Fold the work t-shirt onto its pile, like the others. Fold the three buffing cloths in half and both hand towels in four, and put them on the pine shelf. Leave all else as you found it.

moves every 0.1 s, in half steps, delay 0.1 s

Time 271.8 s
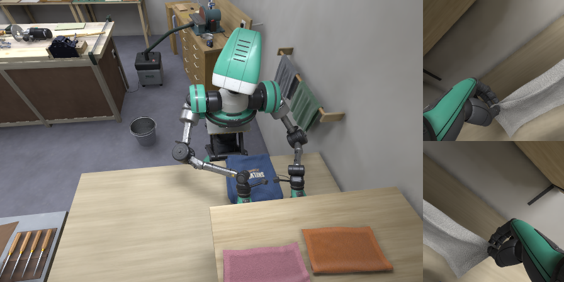C550 R547748333502599487513487402000t517543622i521558626m504556625r487551622l472553610e467715402 L602749340502599487486513598002t518457622i522440626m503441626r487447622l472445609e632731444

R462458530492500498500t502523489i498483493r500499500l500499500 L462460530493500500500
R458460527492502498500 L459462525491500501500
R455462522490502499500 L454464521492502498500
R453464519491500501500m500491496 L450466518492502498500
R449466517493500500500i499482493 L448468515492500498500e488498486
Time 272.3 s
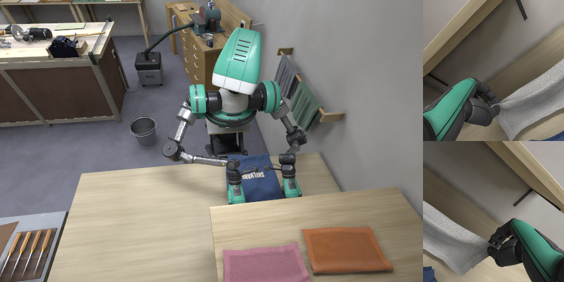C550 R535738340503597478512478403000t517543622i521558626m504556625r487550622l472552610e454715406 L591738347503598479487521597002t518457622i522440626m504441626r487447622l472445609e631732445

R454472514494500499500 L454472511493500500500e487498484
R463478510494500499500 L464478507494502499500
R477488505t502524489l500499500 L477488505497502499500
Rr500499500
hold
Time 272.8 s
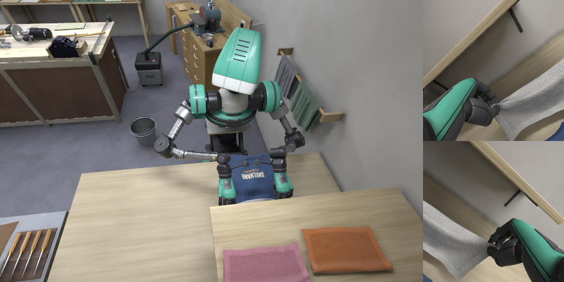C550 R526732342504596473512473404000t517543623i522558626m504555625r487550622l472552610e443713410 L581732349504596474488527596001t518457622i522439626m504441626r487447622l472445609e628732441

Rt502524488i498481492m501491496 L500500500
R500498500
hold
hold
R498500501
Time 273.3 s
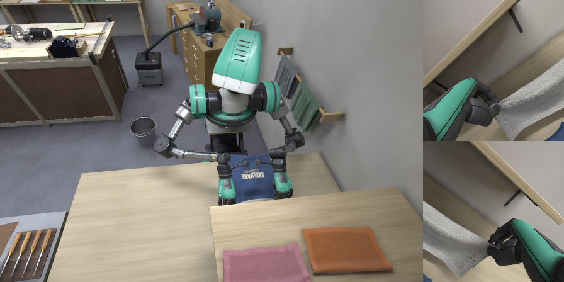C550 R526732342503596474512473404000t517543623i522558626m504555626r487549622l472551610e443712410 L581732349504596474488526596001t518457622i522439626m504441626r487447622l472445609e628732441

hold
hold
R500498500
hold
hold
R500494500 L500494500
